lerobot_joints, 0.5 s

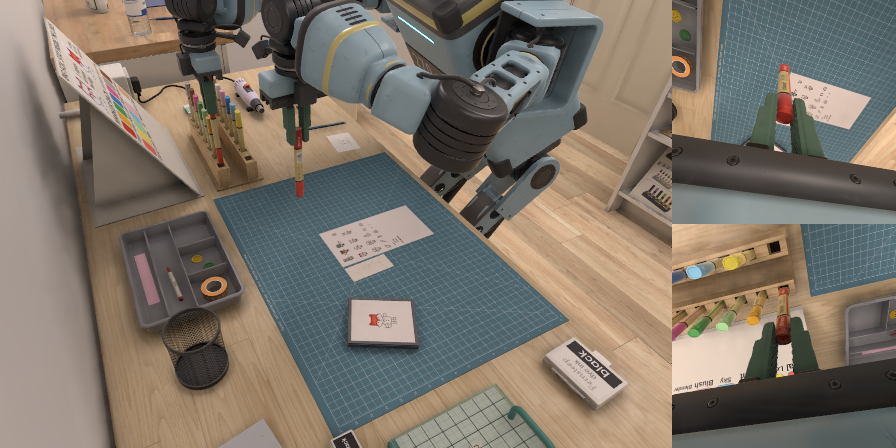R joints 122 2 -77 52 83 -102 41, 622 -20 202, 0 0 -100, -15 99 0, 15. L joints 124 43 -77 106 -83 104 -12, 489 199 228, 0 0 -100, -97 -23 0, 15. Torso joints 362. Base. Camera 661 920 652, -25 -72 -65, -95 32 1
{"right_j1.pos": 122.2, "right_j2.pos": 1.6, "right_j3.pos": -76.7, "right_j4.pos": 52.1, "right_j5.pos": 83.2, "right_j6.pos": -101.5, "right_j7.pos": 41.5, "right_grip.pos": 13, "left_j1.pos": 124.0, "left_j2.pos": 42.6, "left_j3.pos": -76.9, "left_j4.pos": 106.3, "left_j5.pos": -83.0, "left_j6.pos": 104.1, "left_j7.pos": -11.6, "left_grip.pos": 14, "t1.pos": 362.2, "forward.pos": 0.0, "left.pos": 0.0, "turn_left.pos": 0.0}

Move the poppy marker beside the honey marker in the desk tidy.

{"right_j1.pos": 121.4, "right_j2.pos": 1.9, "right_j3.pos": -78.9, "right_j4.pos": 52.4, "right_j5.pos": 84.1, "right_j6.pos": -99.3, "right_j7.pos": 41.6, "right_grip.pos": 0, "left_j1.pos": 123.9, "left_j2.pos": 42.6, "left_j3.pos": -76.9, "left_j4.pos": 106.3, "left_j5.pos": -83.0, "left_j6.pos": 104.0, "left_j7.pos": -11.7, "left_grip.pos": 0, "t1.pos": 362.7, "forward.pos": -0.1, "left.pos": 0.2, "turn_left.pos": 0.0}
